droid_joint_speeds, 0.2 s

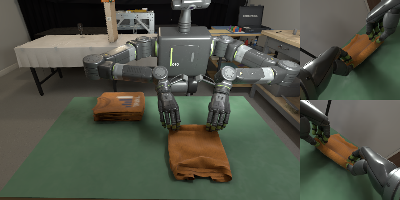R joints 94 43 -94 126 -150 70 -91, 513 -72 46, 26 17 -95, 95 13 28, 1, tips 18 44 122, 22 60 125, 4 60 125, -12 54 122, -28 56 110. L joints 85 43 -83 124 33 -67 71, 516 65 46, 23 -15 -96, -92 29 -27, 2, tips 18 -43 121, 21 -61 125, 4 -60 126, -12 -55 122, -27 -56 109. Torso joints 179. Base. Camera 1091 -147 510, -86 -4 -51, -3 100 -2

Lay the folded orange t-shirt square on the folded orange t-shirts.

[0.19, 0.01, 0.10, -0.02, 0.33, 0.02, -0.12, 1.00, 0.000, 0.000, 0.000, 0.000, 0.000, 0.000, 0.000, 0.000, 0.000, -0.001, -0.006, 0.002, 0.000, 0.000, 0.000, 0.19, 0.00, 0.08, -0.02, 0.29, -0.07, -0.09, 1.00, 0.000, 0.000, 0.000, 0.000, 0.000, 0.000, 0.000, 0.000, 0.000, 0.000, 0.000, 0.000, 0.000, 0.000, 0.000, -0.004, 0.000, 0.000, 0.00]
